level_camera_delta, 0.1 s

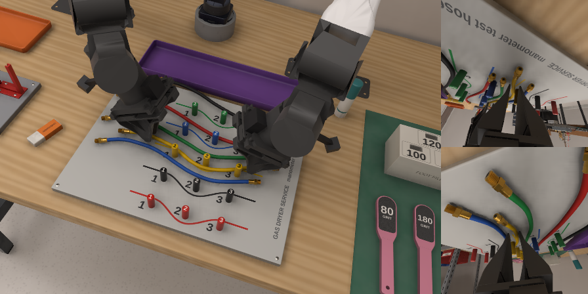R -82 545 413, 50 84 -20, 37 0 93, 18. L 113 544 352, -53 85 1, 1 2 -100, 17. Camera 1372, 8 81 58, 100 -10 0

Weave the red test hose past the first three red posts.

R500500500500500500501 L500500500
